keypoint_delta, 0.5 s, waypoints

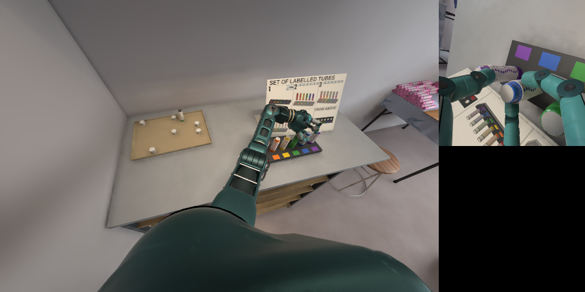R 429 533 465, 70 71 -6, -71 71 6, 35, tips 0 -31 152, 19 11 153, -20 12 153. Base. Head -18 53. Camera 641, 0 80 59, 100 0 0

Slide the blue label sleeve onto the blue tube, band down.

R500498500505495500495505500t500496500i503502500m496502500 B500500500
